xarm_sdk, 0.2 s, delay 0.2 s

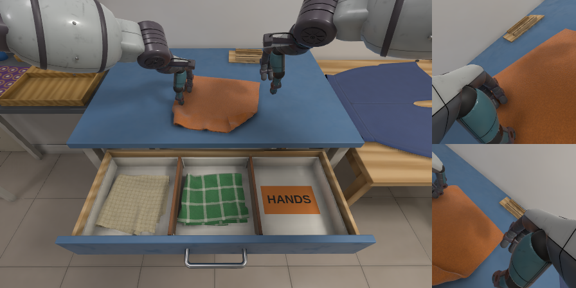R 801 -170 219, 1 -1 -100, 99 14 1, 50, tips 21 23 153, 30 93 155, 6 93 154. L 849 113 136, 0 0 -100, -98 19 0, 50, tips 21 -23 153, 30 -93 155, 5 -94 154. Base. Head 0 50. Camera 229 -1 597, 64 0 -77, 0 -100 0
right.set_servo_cartesian([800.9, -169.6, 219.0, 179.4, 0.9, 98.1])
right.set_gripper_position(355)
right.move_thumb(21.4, 23.1, 153.1)
right.move_index(30.0, 93.2, 154.6)
right.move_middle(6.1, 93.3, 154.5)
left.set_servo_cartesian([849.2, 112.7, 136.3, -179.8, -0.1, -101.2])
left.set_gripper_position(360)
left.move_thumb(21.2, -22.8, 153.2)
left.move_index(29.9, -93.4, 154.7)
left.move_middle(5.4, -93.7, 154.2)
base.move(0.0, 0.0, 0.0)
head.move(0.0, 50.1)

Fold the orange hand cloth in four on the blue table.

right.set_servo_cartesian([803.2, -126.2, 183.4, 179.5, 0.7, 85.8])
right.set_gripper_position(356)
right.move_thumb(21.5, 22.9, 153.1)
right.move_index(30.0, 93.4, 154.6)
left.set_servo_cartesian([849.1, 113.6, 132.0, -180.0, -0.1, -101.2])
left.set_gripper_position(371)
left.move_thumb(21.6, -21.8, 153.4)
left.move_index(29.7, -93.2, 154.6)
left.move_middle(5.1, -95.1, 154.6)
base.move(0.1, 0.0, 0.0)
head.move(0.0, 50.0)
